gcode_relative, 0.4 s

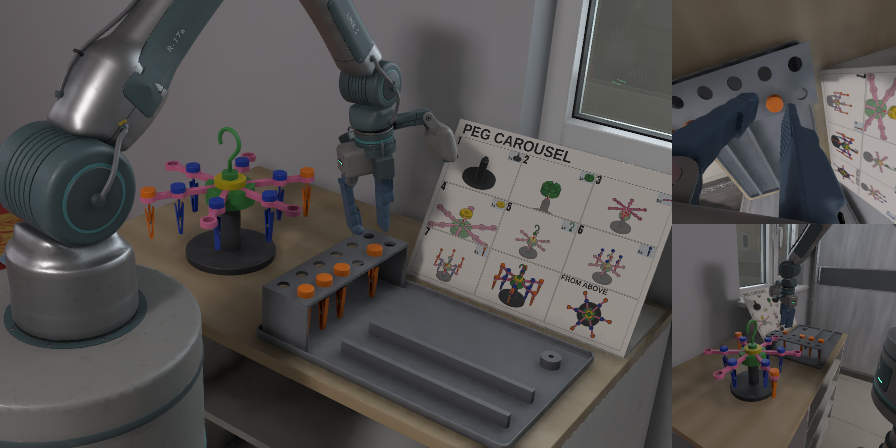R 581 -184 150, 9 -8 -99, 70 -70 12, 33. Base. Camera -744 -703 835, 82 37 -44, 43 -90 3

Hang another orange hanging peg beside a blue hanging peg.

G91 G1 X1.0 Y-6.1 Z-10.0
